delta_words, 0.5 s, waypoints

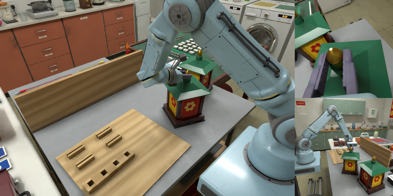R 166 433 734, 84 29 45, 47 2 -88, 23. Base. Camera 665, -1 60 80, 100 2 0

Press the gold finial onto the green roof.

R tipnear 1 open 26 B500500500
